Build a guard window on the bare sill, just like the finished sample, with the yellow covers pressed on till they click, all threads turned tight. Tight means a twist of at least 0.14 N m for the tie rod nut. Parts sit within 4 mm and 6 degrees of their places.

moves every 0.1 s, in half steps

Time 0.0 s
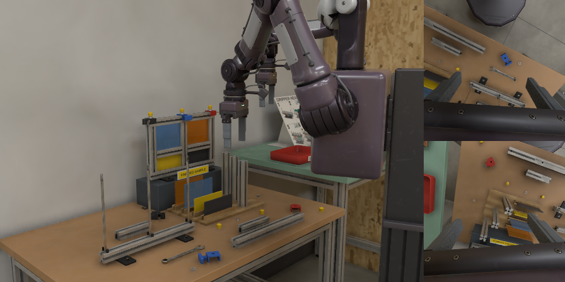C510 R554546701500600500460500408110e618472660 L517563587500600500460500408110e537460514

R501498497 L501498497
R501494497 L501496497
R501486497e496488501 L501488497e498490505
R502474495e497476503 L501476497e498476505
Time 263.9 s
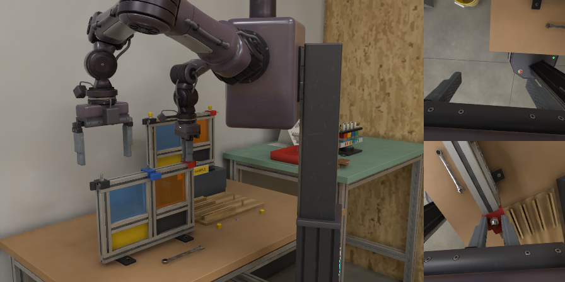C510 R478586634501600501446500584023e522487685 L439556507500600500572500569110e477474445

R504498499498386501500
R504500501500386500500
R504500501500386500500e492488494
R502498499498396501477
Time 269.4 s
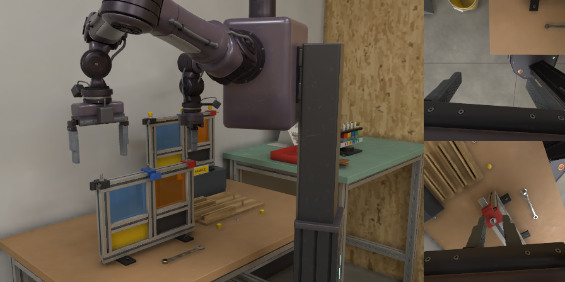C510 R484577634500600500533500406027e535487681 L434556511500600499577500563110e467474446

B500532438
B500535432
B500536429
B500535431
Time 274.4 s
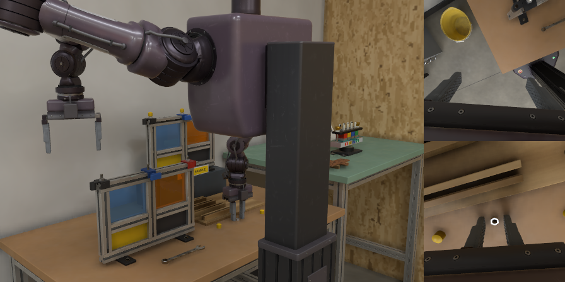C510 R523651664500600500582500558024e563520646 L413556532500600500596500526110e416474460

hold
hold
hold
hold
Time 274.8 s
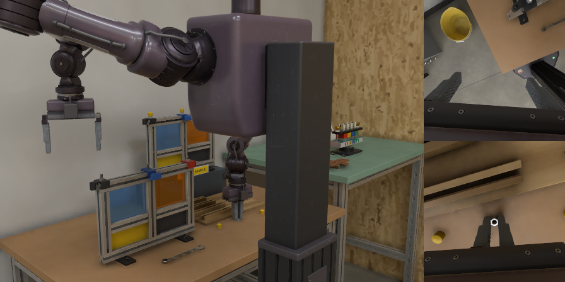C510 R523651664500600500582500558012e563520646 L413556532500600500596500526110e416474460

hold
R501478497502492499500
R499452496501484502500e525476506
R486426490501464502500e530464507
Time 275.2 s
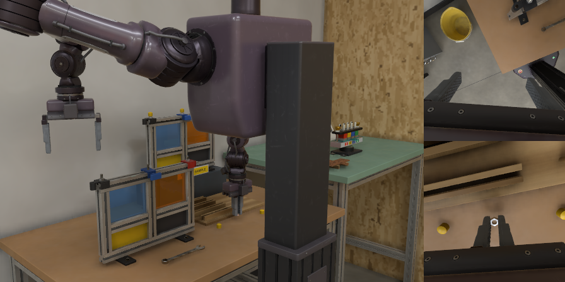C510 R522644664500600500576500565012e566517647 L413556532500600499596500526110e416474460

R476406479500446500500e522450509
R462396471499436498500e511442509
R457396462499432498500e498450507
R453394461499430498500e496450506
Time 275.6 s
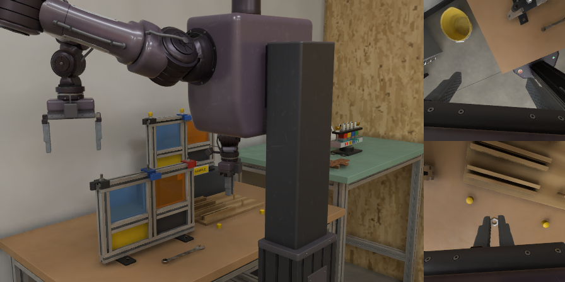C510 R514621657500600501535499594012e571505649 L413556532500600500596500526110e416474460

R453394461497430499500e491452505
R455394461497430499500e487452505
R455392461500430500500e480448503
R455394463500430500500
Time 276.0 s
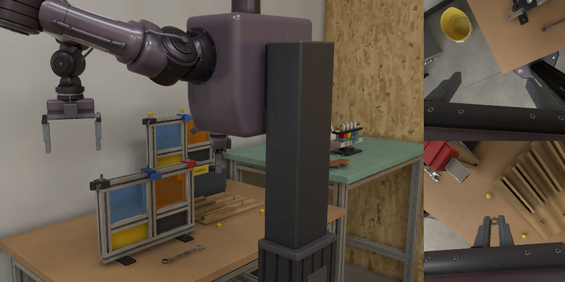C510 R503598649499600501482499598012e570494649 L413556532500600499596500526110e416474460

R450398460499430498500
R439412451499430498500e445450500
R429428442499430498500e425450497
R420454435500432500500e408462492
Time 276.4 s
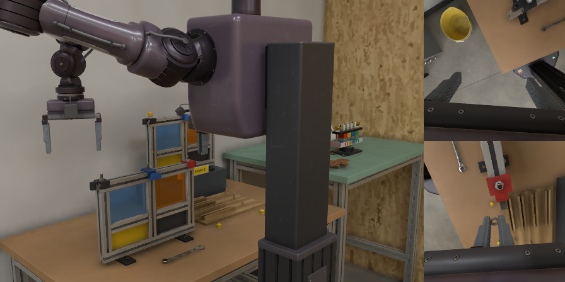C510 R491581640500600501438500579012e559484649 L413556532500600499596500526110e416474460

R410478430498432501500
R407492427498432501500
R406498425500432500500
R409500426501432502500
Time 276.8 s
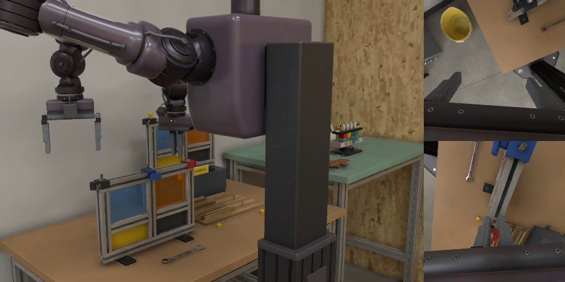C510 R468578621501600501405501530012e535480644 L413556532500600499596500526110e416474460

R414500430499434503500
R426500439499444503500
R441500451501456502500
R458500466501468502500
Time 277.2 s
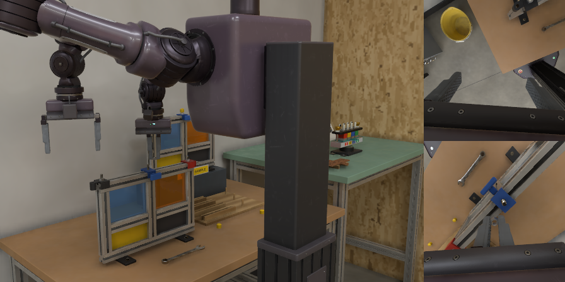C510 R452579609500600501400500491012e516479635 L412556532500600500596500526110e416474460

R473502478500478500500
R490502489498488501500
hold
hold
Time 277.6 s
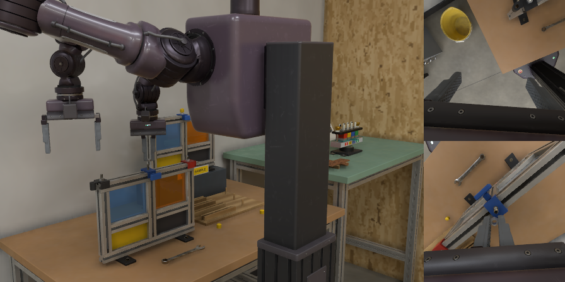C510 R449579606500600500402500483012e513479632 L413556532500600500596500526110e416474460

hold
hold
R502498499
R503498501
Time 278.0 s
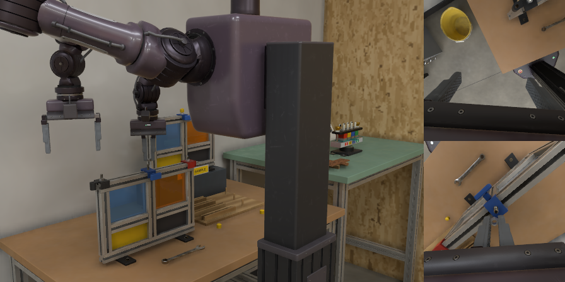C510 R449579606500600500401500483012e513479632 L413556532500600500596500526110e416474460

hold
R505498502
hold
R504498499
hold
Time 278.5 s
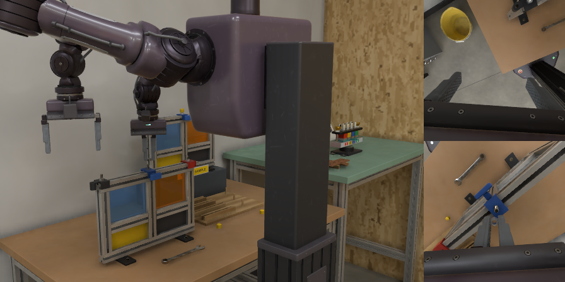C510 R449579607500600500401500483012e513479632 L413556532500600500596500526110e416474460

R502498495
R500500487
R500502483
R501504485
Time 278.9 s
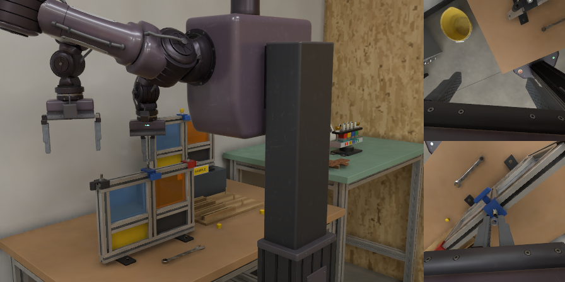C510 R449579604500600500401500483012e512479631 L413556532500600500596500526110e416474460

R501504491
R502506495503500501500
R504508499
R504508499500500500500
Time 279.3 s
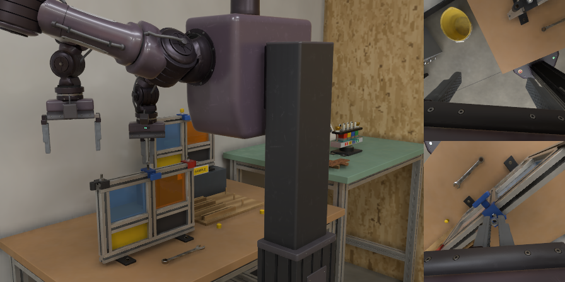C510 R449581603500600501401500483012e510480631 L413556532500600500596500526110e416474460

R503506501
hold
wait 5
R504500501
hold
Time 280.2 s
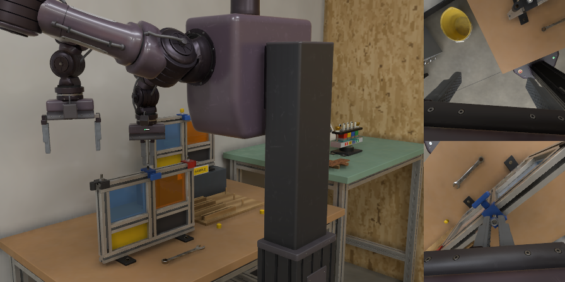C510 R449582603500600501401500483012e510481631 L413556532500600500596500526110e416474460

hold
R504498499
hold
R504502499
R504508501
R504510501
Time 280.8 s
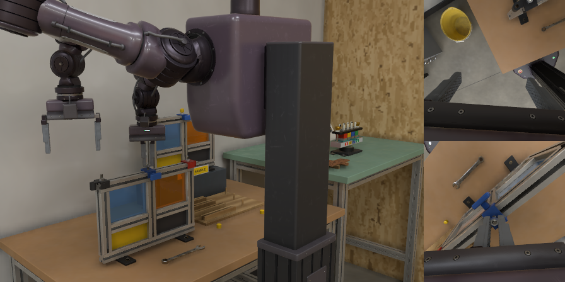C510 R449583603500600501401500483012e510481631 L413556532500600500596500526110e416474460

R504510501
R504508499
R504504501500508500500
R504504501500546500500
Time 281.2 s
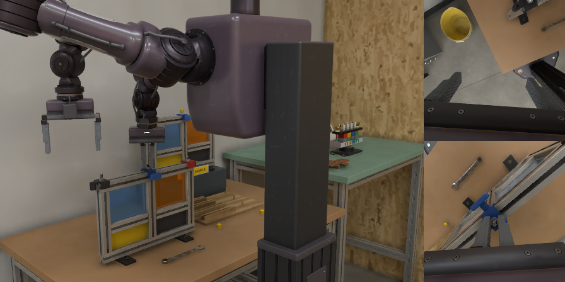C510 R449584603499600501400499490012e510482631 L413556532500600500596500526110e416474460

R504504501500588500500
R504504501500606500500
R504504501499610498500e499524504
R504504501500612500500e498510501
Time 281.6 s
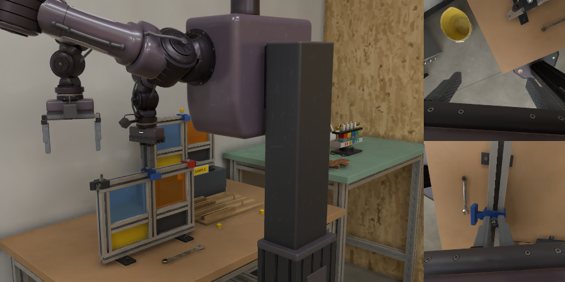C510 R448584603500600501417500556012e511487632 L413556532500600500596500526110e416474460

R504504501500610500500e498510501
R504504501500610500500e494504496
R504504501500610500500e497500497
R504504501500610500500e497500497
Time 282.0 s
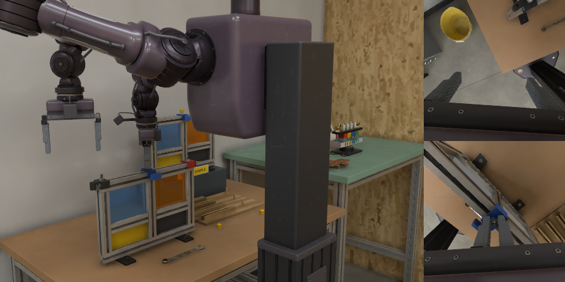C510 R448584603500600500497500600012e511488633 L413556532500600500596500526110e416474460

R504504501500610500500
R504504501500610500500e497506499
R504504501500610500500e497496497
R504504501500610500500e497502499
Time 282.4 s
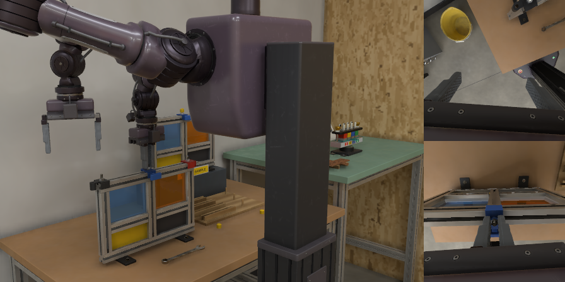C510 R448584603500600500572500569012e511488633 L413556532500600500596500526110e416474460

R504504501500610500500e497504499
R504504501500612500500e497506499
R506504500500610500500e497508499
R506504500500610500500e501508502
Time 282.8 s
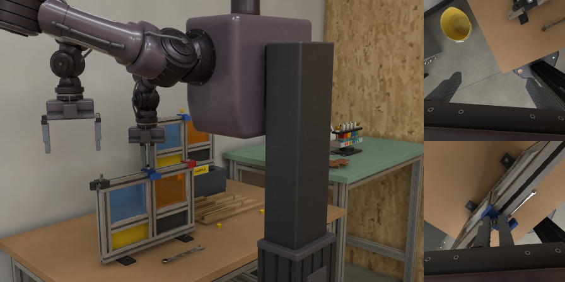C510 R449585603499600501600501492012e511488633 L413556532500600500596500526110e416474460

R506502500500610500500e497498497
R506502500500610500500
R506502500500610500500e497504499
R506502500500610500500e497496497
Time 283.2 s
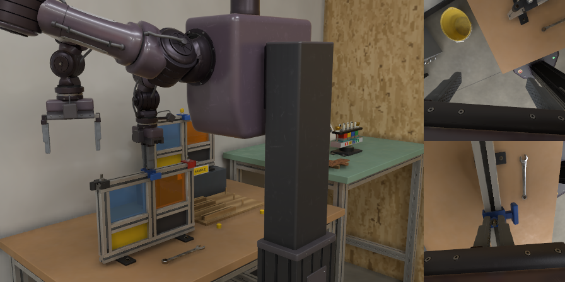C510 R449585603499600501560501420012e511488633 L413556532500600500596500526110e416474460

R506502500500610500500e497496497
R506502500500610500500e497506499
R506502500500610500500e494502496
R504500499500612500500
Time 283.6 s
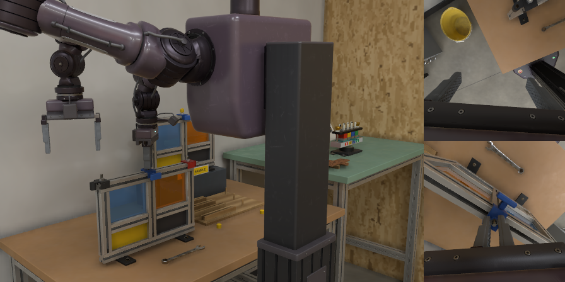C510 R449585603499600501481501402012e511488633 L413556532500600500596500526110e416474460

R504500499500604500511
R504500501498564501500e501514502
hold
hold
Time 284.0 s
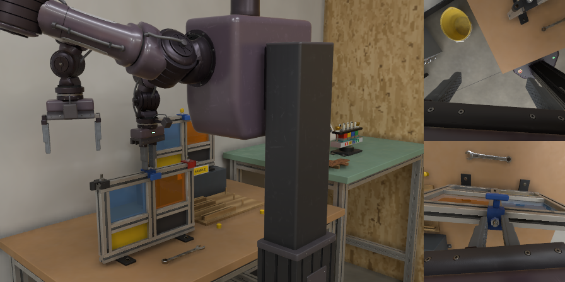C510 R449585603499600501445500417023e512491634 L413556532500600500596500526110e416475460

R504500499500500500500
hold
R502498499
hold
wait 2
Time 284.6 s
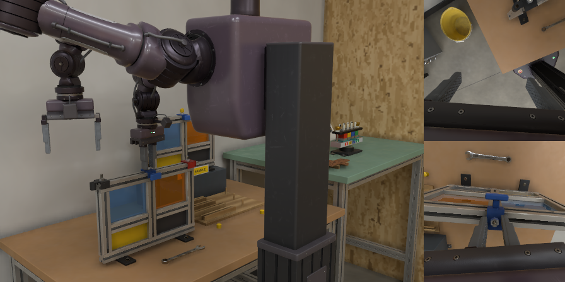C510 R449585603499600501445500417023e512491634 L413556532500600500596500526110e417475460

R504498501500452500500
R504496501500402500500
R502496499500388500500e492470490
R503498501500388500500
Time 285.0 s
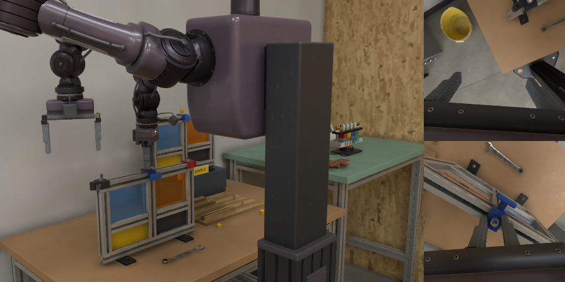C510 R449584603500600501500501400023e511487633 L413556532500600500596500526110e416474460

R503498501500386500500
R504500501500386500500e490468482
R503498501500388500500
R503498501500388500500
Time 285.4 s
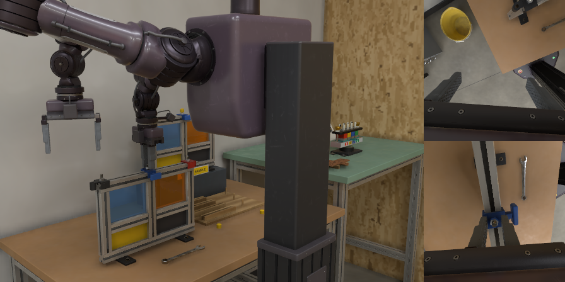C510 R449585603500600501576500435023e509479630 L413556532500600500596500526110e416474460

R502498499498386501500e491470480
R504498499498386501500
R502498499501386502500
R503498501501388502500
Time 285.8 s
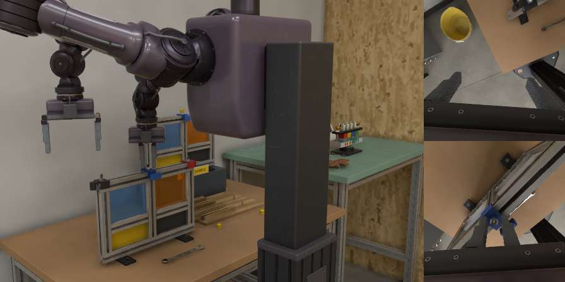C510 R449585603500600500598500518023e508473625 L413556532500600500596500526110e416474460

R504498501500388500500e493486486
R502498499500386500500e494500494
R502500499500388500500e496506499
R504500499500388500500e497502499
